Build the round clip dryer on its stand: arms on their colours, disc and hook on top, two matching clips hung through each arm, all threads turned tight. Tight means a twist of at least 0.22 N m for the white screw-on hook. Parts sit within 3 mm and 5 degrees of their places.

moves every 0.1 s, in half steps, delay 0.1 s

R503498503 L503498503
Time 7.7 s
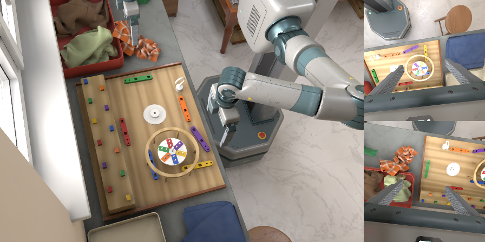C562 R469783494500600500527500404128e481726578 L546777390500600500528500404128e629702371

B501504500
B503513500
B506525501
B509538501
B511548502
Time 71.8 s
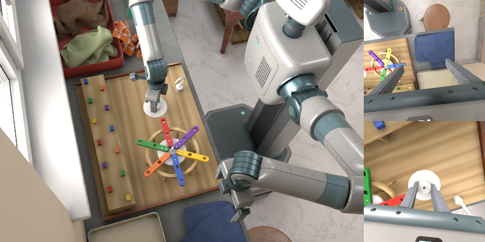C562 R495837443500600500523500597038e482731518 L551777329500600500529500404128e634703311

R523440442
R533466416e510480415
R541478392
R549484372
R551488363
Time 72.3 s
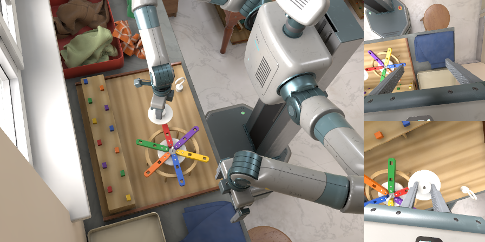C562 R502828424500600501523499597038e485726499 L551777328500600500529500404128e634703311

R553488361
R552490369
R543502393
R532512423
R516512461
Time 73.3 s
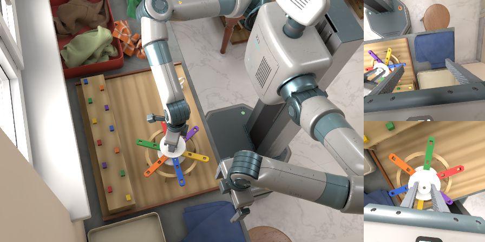C562 R512829395500600500523500597038e492731471 L551777329500600500529500404128e634702311

R503518503
R503522503
R500518503
R500510503
hold
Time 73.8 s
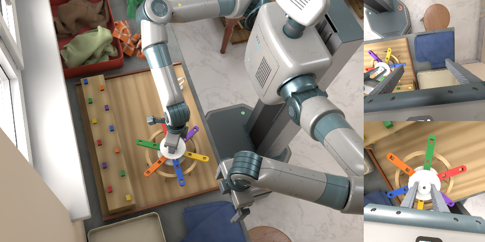C562 R512833395500600500523500597038e492733471 L551777329500600500529500404128e634702311

hold
hold
R501512501
R501526501
R501534501
R501530501
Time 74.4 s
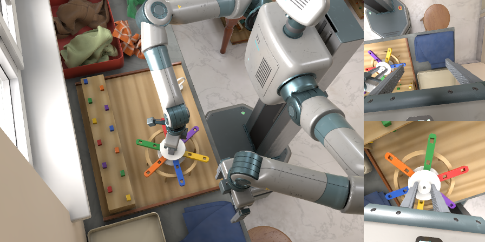C562 R512838394500600500523500597038e492736470 L551777329500600500529500404128e634702311

R501518501
hold
hold
R502500504
hold
R502500504500500500514
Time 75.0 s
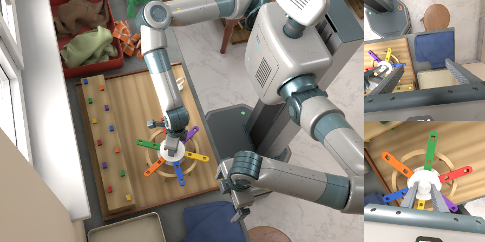C562 R512840394500600500523500597038e491737469 L551777329500600500529500404128e634702311

hold
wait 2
R501494501
R500478503
R497460506e503474506
R486448525
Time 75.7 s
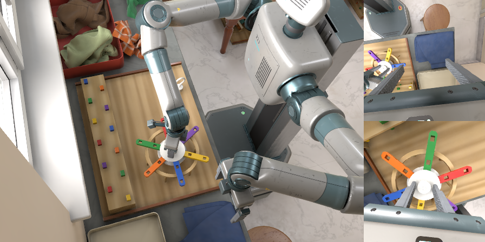C562 R512838395500600500523500597052e492735470 L551777328500600500529500404128e634702311

R471448550500498500500
R450452585500496500500
R432456611500494500500
R420460627500494500500
R417462633500494500500
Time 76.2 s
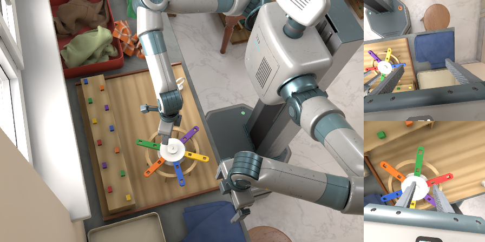C562 R503828409500600500521500598052e486727490 L551777329500600500529500404128e634702311

R417466633500494500500
R419468631500494500500e490486636
R419468631501494501500
R417468633503494500500
R419472634503494500500
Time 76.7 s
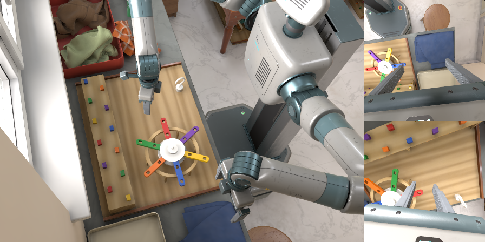C562 R484820438500600499516501599052e484724522 L551777329500600500529500404128e634703311

R417472633501494499500
R419474634500494500500e522504619
R417474633500494500500
R417476633501494501500
R420480627501494501500
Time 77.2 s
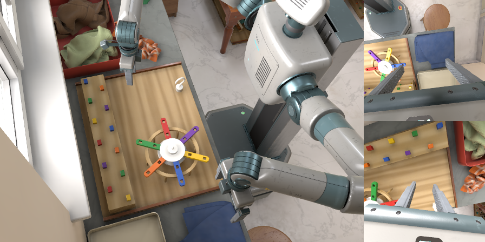C562 R466815467500600499511501599052e489726549 L551777329500600500529500404128e634703311

R435490608501494501500
R450498582
R474502547
R488500522
hold
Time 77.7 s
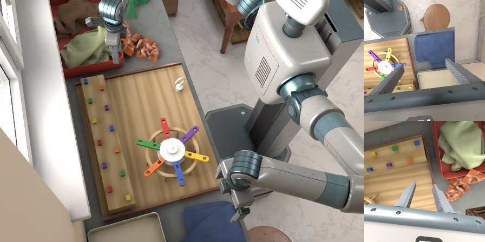C562 R454813486500600499508501600052e492729561 L551777329500600500529500404128e634703311

hold
hold
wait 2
R503498500
hold
hold
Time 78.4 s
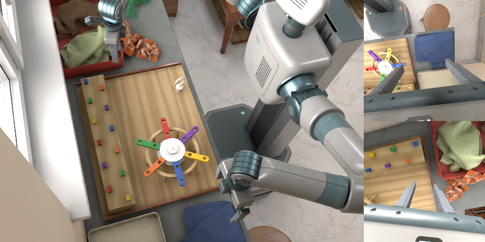C562 R454813486500600500508500600052e492729561 L551777329500600500529500404128e634703311

hold
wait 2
L504500498500498500500
L507502495501496501500
L510506492503492503500
L512508492504490504500
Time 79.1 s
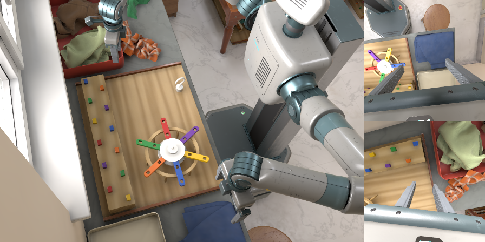C562 R454813486500600500508500600052e492729561 L552778328500600501531501405128e636704310

L515512489506488503500
L516516488506486503500
R501500501 L518518486507484504500
L519524488509484505500
L518528489512482505500
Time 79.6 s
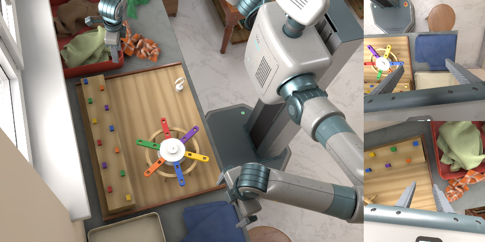C562 R454813486500600500508500600052e492729561 L555782325496600506541507409128e642713307

L518534492513482504500
L514538494514480502500
L511542499514480502500
R501498501 L506546505516480503500
L502550513519482503500e510582480
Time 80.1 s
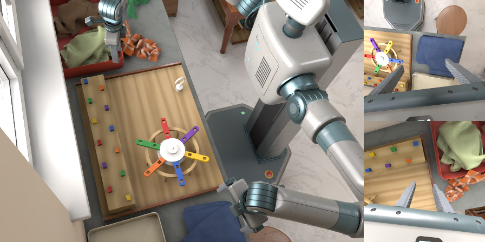C562 R454813486500600500508500600052e492729561 L557792324491598518555520419128e648728303

R501498501 L497552519519482503500e503592479
L490556526520484502500e493600478
L482556535518486500500e479604478
L475556545520490499500e468606479
L467554554520492499500
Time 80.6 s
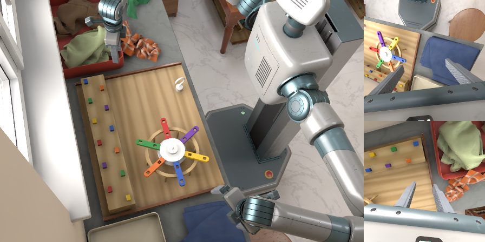C562 R454813486500600500508500600052e492729560 L554803329488595530563531428128e647748298

L461552561520494499500e445608483
L454548569518496498500e433604488
L447540576515500498500e419596491
L443534586514502496500e408584495
L441528592511504497500e398576499
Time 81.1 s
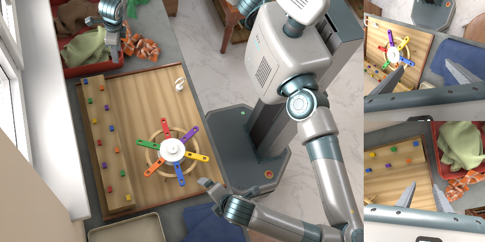C562 R454813486500600500508500600052e492729560 L544814344489590542565539435128e632769296

L440522596510508495500e390562503
L441516598504510496500e383550507
L443510599501510496500e379538512
L445506599498512496500e375524516
L450502597496512496500e374510520
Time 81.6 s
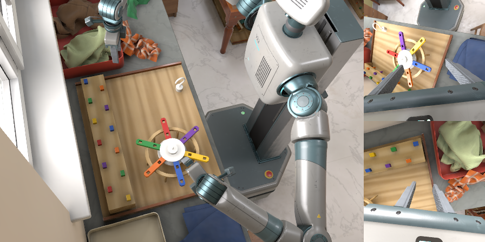C562 R454813486500600500508500600052e492729561 L530818365496589546562538432128e607779298

L454498596493514496500e377498523
L458494591490514496500e377486529
L465492587489514498500e380478534
L469490579484512499500e387468535
L472490572482512500500e393462538
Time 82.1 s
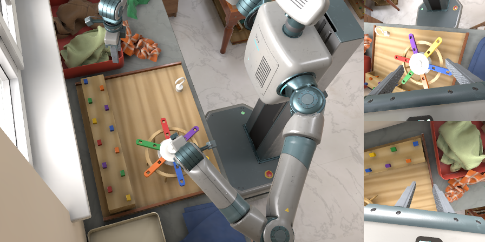C562 R454814486500600500508500600052e492729561 L521818385503592539555531423128e580776304

L476488565480510501500e401454540
L477490558479510502500e407452543
L481490550479510502500e416446542
L485492543479508502500e424446542
Re498498493 L486490536479506502500e433444544
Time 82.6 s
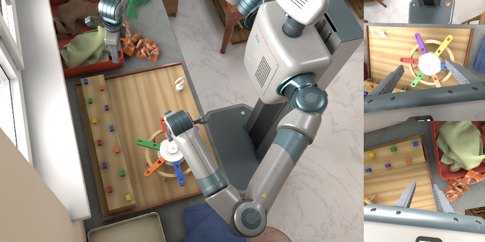C562 R454814486500600500508500600052e492729561 L516816398505597523549518415128e560765313

L489490530479506505500e440448543
Re498496496 L490490526480506504500e448450539
L493492520482504505500e456452536
L492492515483502504500e463460532
L493492510485502505500e469460531
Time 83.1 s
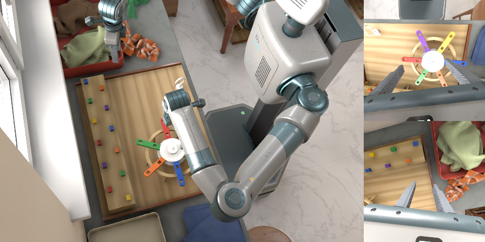C562 R454813486500600500508500600052e492728560 L513814403502600508546506411128e549753322

L495494509489502503500e474468528
L497494506490502505500e483474519
L499494504493502502500
L500496503
L500498500497500500500
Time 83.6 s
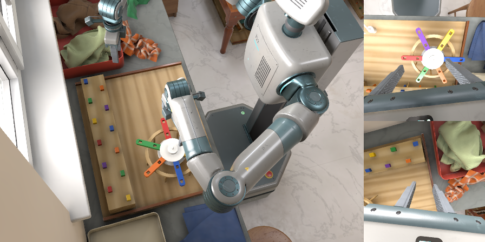C562 R454813486500600500508500600052e492728560 L512813404500600501544500410128e545748326

hold
hold
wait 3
L504498501
hold
hold
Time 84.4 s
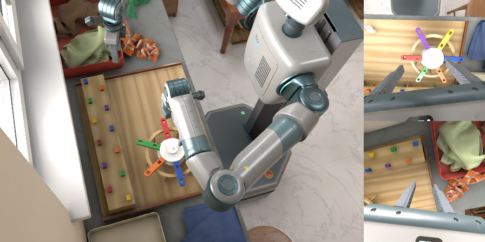C562 R454814486500600500508500600052e492728560 L512813404500600500544500410128e544747326

hold
L507498522
L510500549
L513508590
L515518621500500500460e423504594
L517526642500500500460e414506616
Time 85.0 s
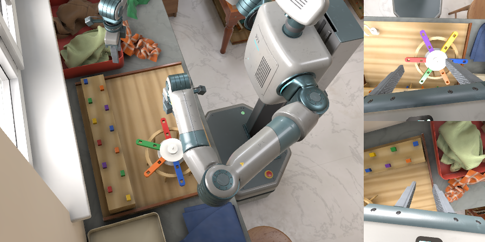C562 R454813486500600500508500600052e492728560 L513814414500600500544500410128e536747336

L519528649501500501460
L522528649501500501461
L520526648
L520526648
L520526648
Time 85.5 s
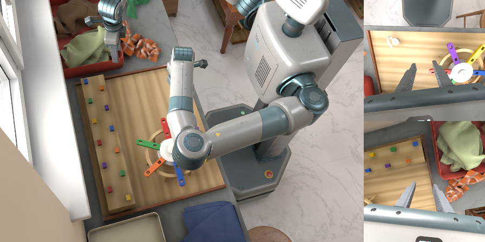C562 R453814486500600500508500600052e492728560 L517820447500600499545499410050e519750366

L520526636
L516528622
L513544593
L511564569
L506596544
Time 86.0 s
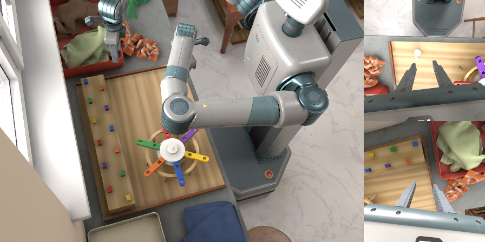C562 R454814487500600500508500600052e492728560 L520828474500600499545499410050e513756392

L504614528e500574533
L505610515e502568518
L503586508
L503550503
hold
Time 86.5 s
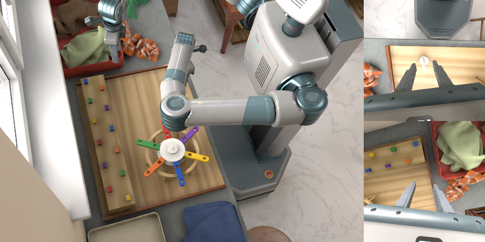C562 R453814486500600500508500600052e492728560 L520850480500600500545500410050e513769397

hold
L503498497
hold
L503502500
L503518500
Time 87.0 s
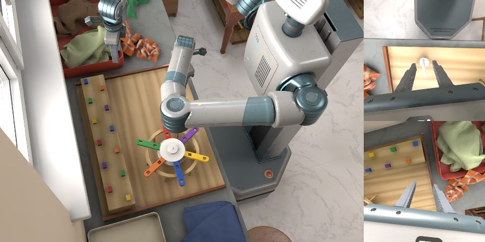C562 R454814486500600500508500600052e492728560 L520852480500600500544500410050e513770397

L503538500
L503552500
L503552500
L503536500
L501518499
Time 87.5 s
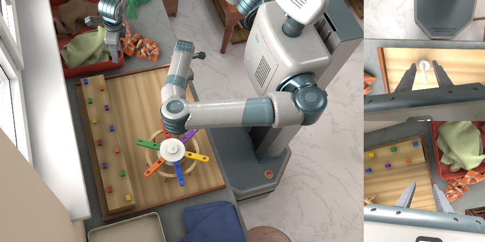C562 R453814486500600500508500600052e492728560 L521861480500600500544500410050e514776397

hold
L501500499
L501498499500500500460
L501498499500500500460
L501498499500500500460
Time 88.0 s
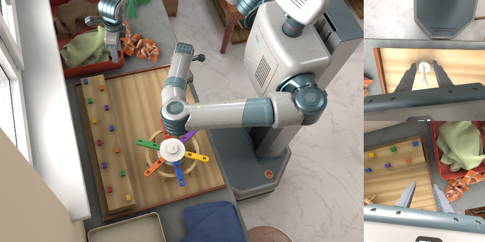C562 R454814486500600500508500600052e492728560 L521862480500600500545500410033e514777397

L503498500500500500490
L503498500500500500490
L503498500500500500490
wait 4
L503480497
L501462490500498500500
L498452460500486500500
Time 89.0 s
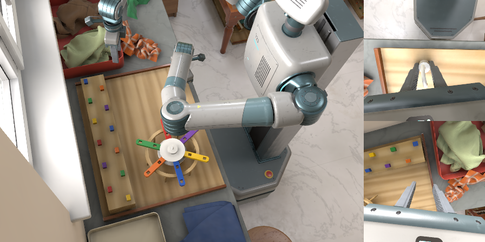C562 R453814486500600500508500600052e492728560 L520860480500600500545500411033e514775397

L495454428500472500500e502468426
L492454396500458500500e509466395
L491452376500452500500e518464376
L492450366500448500500
L490450365500446500500
